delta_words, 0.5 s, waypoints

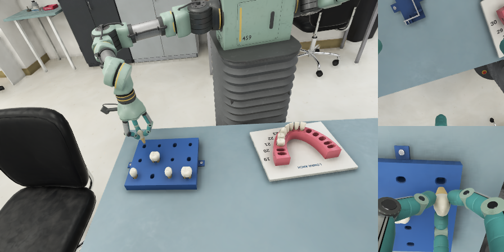R -248 532 598, 0 100 0, 53 0 85, 17, tips 0 -15 146, 15 9 146, -14 9 145. L 594 338 468, 0 100 0, -100 0 -9, 142, tips 0 82 147, 71 -41 147, -71 -41 147. Base. Camera 628, -9 65 75, 99 13 0

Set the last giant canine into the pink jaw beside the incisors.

R right 97 up 56 near 4 cw 8 close 15t500512494i485491491m513492493 L right 0 tipaway 0 B500500500
